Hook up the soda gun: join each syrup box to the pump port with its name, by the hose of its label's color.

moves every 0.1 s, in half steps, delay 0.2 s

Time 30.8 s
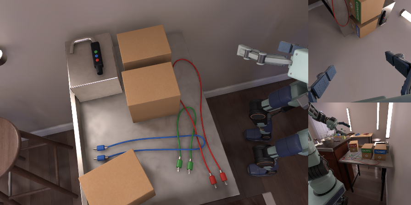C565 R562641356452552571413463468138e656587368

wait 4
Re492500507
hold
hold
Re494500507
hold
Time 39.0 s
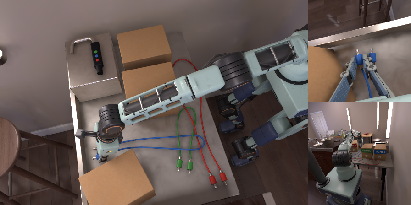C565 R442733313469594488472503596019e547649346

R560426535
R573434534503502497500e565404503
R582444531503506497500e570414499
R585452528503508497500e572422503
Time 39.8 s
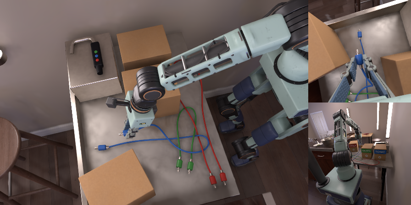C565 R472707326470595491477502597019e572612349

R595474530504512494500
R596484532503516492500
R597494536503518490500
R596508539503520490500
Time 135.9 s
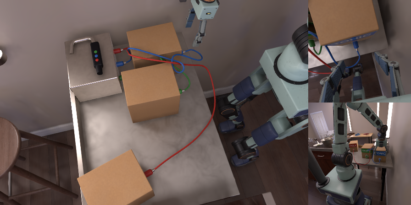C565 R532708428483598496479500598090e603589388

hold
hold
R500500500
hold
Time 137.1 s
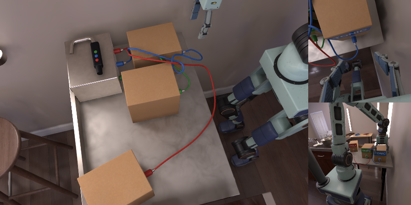C565 R535701429487599497479500598090e608588389

done
